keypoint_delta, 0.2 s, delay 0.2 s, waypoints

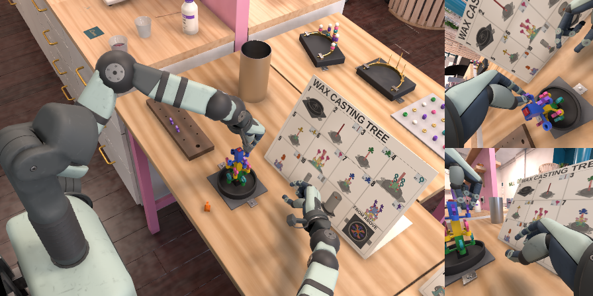R 198 1017 717, -58 52 62, 53 -34 78, 16, tips 13 19 104, 13 59 105, 6 37 62, -9 34 55. L 85 945 807, -17 99 -2, -78 -14 -61, 0, tips 13 -32 105, 14 -46 106, 5 -38 54, -8 -35 49. Base. Camera 1093, 1 76 65, 100 -1 0

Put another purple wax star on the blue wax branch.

R500500500503499504498502497t500500500i500500500m500500500r500500500 L508504506486496489485499489t500501500i500499500m500500500r500500500 B500500500
